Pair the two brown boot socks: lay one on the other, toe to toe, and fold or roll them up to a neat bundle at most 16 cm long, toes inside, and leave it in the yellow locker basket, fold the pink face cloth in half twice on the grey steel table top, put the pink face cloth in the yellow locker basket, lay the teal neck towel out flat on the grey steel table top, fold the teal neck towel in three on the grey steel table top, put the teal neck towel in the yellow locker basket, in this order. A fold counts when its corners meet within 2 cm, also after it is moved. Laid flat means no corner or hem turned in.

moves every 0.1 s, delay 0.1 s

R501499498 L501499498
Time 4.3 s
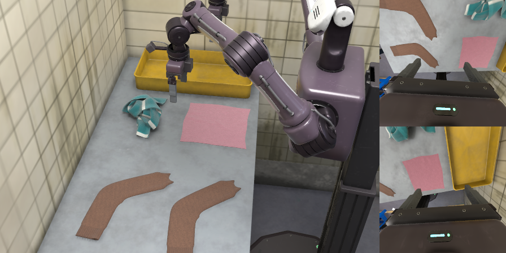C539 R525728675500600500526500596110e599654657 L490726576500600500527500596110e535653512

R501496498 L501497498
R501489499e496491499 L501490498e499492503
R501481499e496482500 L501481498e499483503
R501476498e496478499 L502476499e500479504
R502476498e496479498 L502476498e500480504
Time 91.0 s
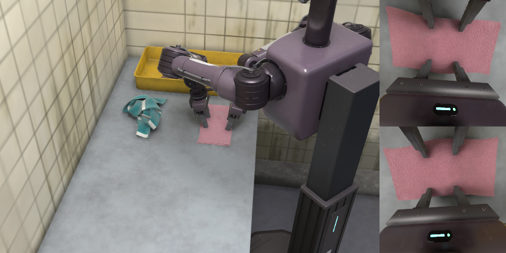C539 R539811637474597504518500598056e618717667 L518811641525597496483500402056e487702582

L500501499500500500490
R501501499500500500490 L500501498500500500490
R501501499500500500490 L501501498500500500490
R501502499500500499490 L501501498500500500490
R501502499500500499490 L501501499500500500490
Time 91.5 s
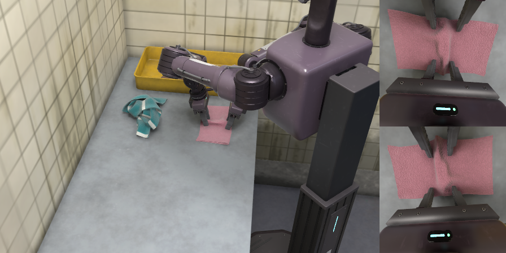C539 R539811637474596505518500598046e619717667 L518811641526597496483500402034e487702582

L500501499500500500490
L500501499500500500490
L501502498500500500492
R502502499500500500490 L501502498500500500493
R502502499500500500490
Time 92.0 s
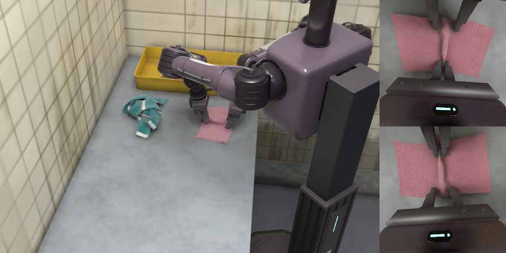C539 R539812637474597505518500598036e618717667 L518811641526597496483500402006e487703582

R501502499500500500490
L500501499
hold
R502503500500500499490
R502503500500500499490 L501502498
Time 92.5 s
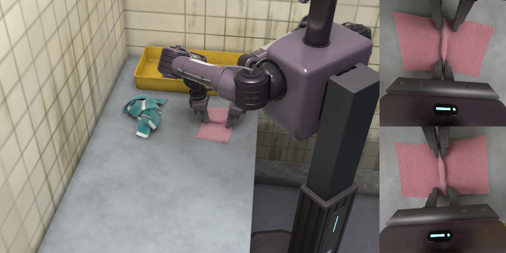C539 R539811637474596505518500598026e618717667 L518811641526597496482500402005e487703582

R502502499500500500492
R502502499500500500492
hold
L500501499
R501503499500500499495
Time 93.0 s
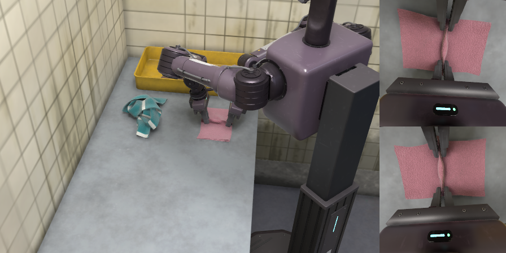C539 R539811637474596505518500598008e618717667 L518811641526597496483500402005e487703582

R502502499 L501502498
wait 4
L500501499
R502503500
L501502498
hold
R502502499
L500502499
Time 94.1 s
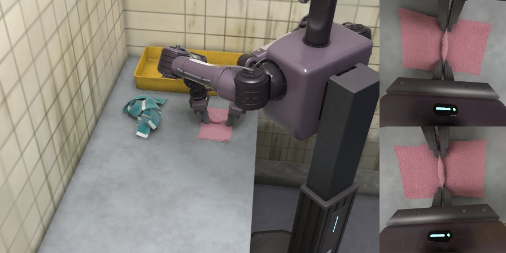C539 R539811637474596505518500598004e618717667 L518811641526597496482501402005e487703582

hold
R502503500
hold
hold
hold
R502502499
hold
hold
R502503500
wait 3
R502502499
hold
hold
R502503500
hold
hold
R502499503 L501499502
R503495507 L502495506
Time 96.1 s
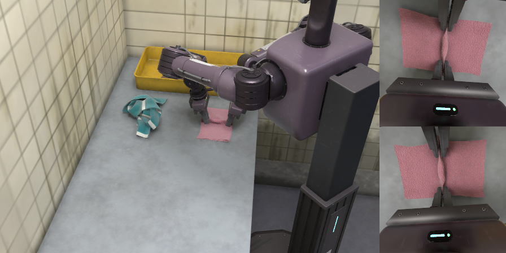C539 R539811637474596505518500598004e618717667 L518811641526597496482500402005e487703582

R503487514 L503487514
R504479520 L504479520
R506473526 L506472525
R506469530 L506469529
R506468533501500500500 L506468533
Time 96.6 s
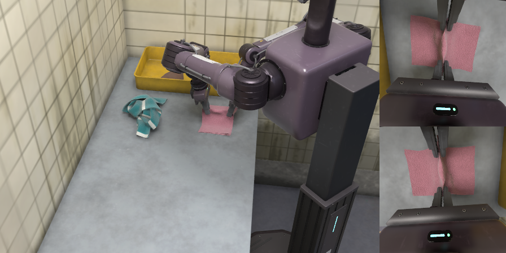C539 R541803647475597505518500598004e624712670 L519803650526597496483500402005e492699587

R506468534502500499500e511479505 L507468534501500500500
R506469532502500499500e509479504 L506469532502500500500
R505472528502500499500e508482503 L505472527503500500500
R503480516503500499500 L503480515503500500500
R500488501505500499500 L500489500504500500500
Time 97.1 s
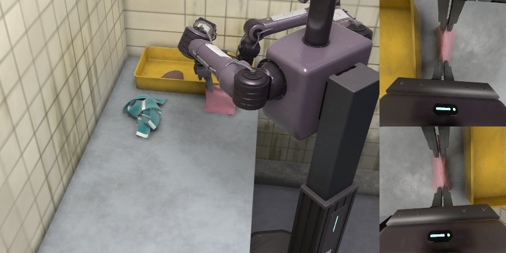C539 R544787665475597507517497598004e631701672 L523786669526597498482503402005e505693597

R496497482505500499500 L496498482505500499500
R493504468505500499500 L493505467505500499500
R492509459505500499500 L493508458505500499500
R493510455504500500500 L493508455504500499500
R495510455504500500500 L494510455504500499500e468503461
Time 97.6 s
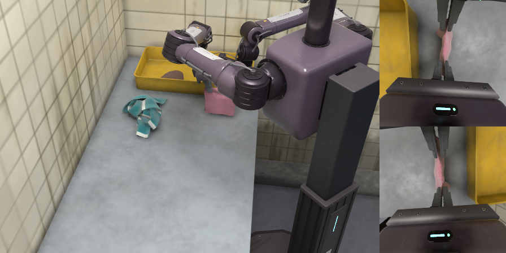C539 R542786655477596515517489598004e623701671 L521786658527596506483511402005e489691585

R495512457504500499500e460501488 L495512456504500499500e474502460
R494516459505500499500e455498485 L494516459505500499500
R494520462506500499500e453498480 L494520462505500499500
R495524466506500499500e455503475 L495525465506500499500
R496526469507500499500e460511474 L496526469507500499500
